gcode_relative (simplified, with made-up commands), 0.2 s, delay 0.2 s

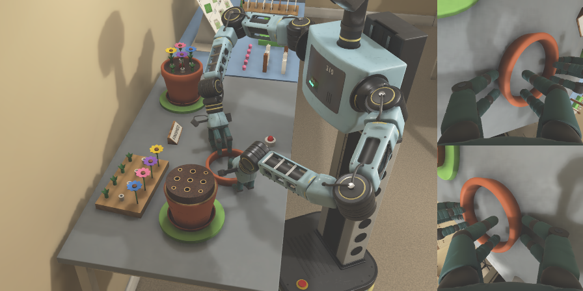R 396 -131 32, 0 54 -84, 0 -84 -54, 36, tips 18 -26 131, 19 26 131, -19 26 131, -19 -26 131. L 397 18 34, 0 -55 -84, -1 -84 55, 36, tips 19 26 131, 19 -26 131, -19 -26 131, -19 26 131. Base. Camera 833 1012 1038, -27 -73 -63, -94 34 0

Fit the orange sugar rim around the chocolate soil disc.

T1 G91 G1 X0.3 Y2.2 Z7.1 A0.0 B0.0 C0.0 S36.5
T2 G91 G1 X0.1 Y-1.5 Z7.2 A0.0 B0.0 C0.0 S35.9
